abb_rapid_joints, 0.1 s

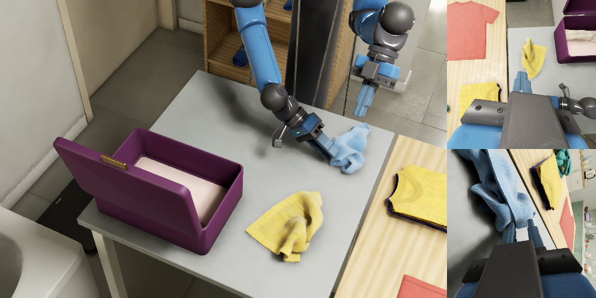R joints -45 17 52 62 -41 -156, 377 267 44, 0 83 -56, 31 54 79, 27. L joints 27 -4 136 17 -95 -30, 465 339 309, 64 -1 -77, -14 -98 -11, 0. Torso joints 774. Base. Camera 1448 541 1225, -58 -34 -74, -50 87 0
T_ROB_R: MoveAbsJ [-45.1,16.6,51.7,62.2,-41.3,-156.4], vmax, fine, tool0;
T_ROB_R: g_MoveTo 27.4;
T_ROB_L: MoveAbsJ [27.2,-4.0,136.3,17.5,-95.4,-30.0], vmax, fine, tool0;
T_ROB_L: g_MoveTo 0.0;
Set_torso [774.2];
Set_base [0.0,0.0,0.0];

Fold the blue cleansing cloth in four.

T_ROB_R: g_MoveTo 20.4;
T_ROB_L: g_MoveTo 0.1;
Set_base [0.2,0.0,0.0];
